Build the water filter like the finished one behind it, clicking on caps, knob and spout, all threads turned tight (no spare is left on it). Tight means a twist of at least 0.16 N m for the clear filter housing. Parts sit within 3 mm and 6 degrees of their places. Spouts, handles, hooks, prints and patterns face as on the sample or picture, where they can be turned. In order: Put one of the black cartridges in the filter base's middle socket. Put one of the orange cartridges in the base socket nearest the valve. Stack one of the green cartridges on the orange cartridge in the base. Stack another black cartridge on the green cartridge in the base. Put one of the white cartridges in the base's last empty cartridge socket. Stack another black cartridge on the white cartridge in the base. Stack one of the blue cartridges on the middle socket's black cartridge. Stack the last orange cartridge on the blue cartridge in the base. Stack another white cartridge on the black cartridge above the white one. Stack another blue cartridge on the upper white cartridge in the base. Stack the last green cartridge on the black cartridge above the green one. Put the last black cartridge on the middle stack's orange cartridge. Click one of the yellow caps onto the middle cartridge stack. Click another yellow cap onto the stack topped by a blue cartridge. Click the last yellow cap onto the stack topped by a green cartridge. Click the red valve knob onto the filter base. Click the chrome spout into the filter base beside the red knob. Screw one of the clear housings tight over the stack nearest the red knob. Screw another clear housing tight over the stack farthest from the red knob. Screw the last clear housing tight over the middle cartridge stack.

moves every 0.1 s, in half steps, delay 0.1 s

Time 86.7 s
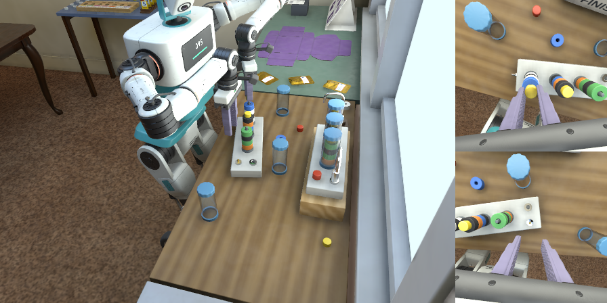C542 R490688490500600500463500407044e447628429 L508696552500600500515500401025e546614615

hold
L500500500
L500502500
L500506500
L501512498
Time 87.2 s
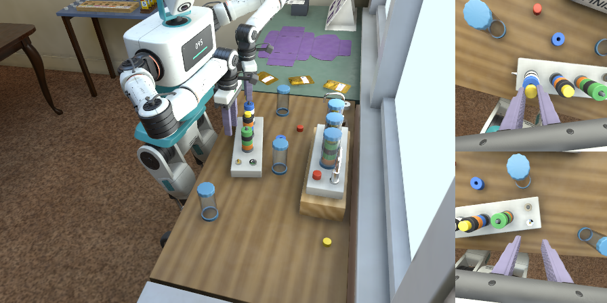C542 R490688491500600500463500407044e447628429 L507697552499600500515500401025e546615616

L501520498
L500524500
L500522500
L500518500
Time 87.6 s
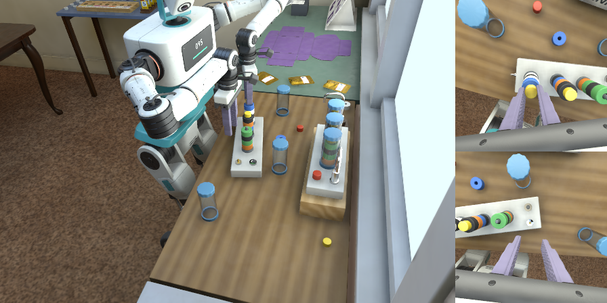C542 R490688491500600500463500407044e447628429 L508701552499600500515500401025e546617615

L500516500e500500496
L500518500500500500500e501502494
L500522500
L500528500
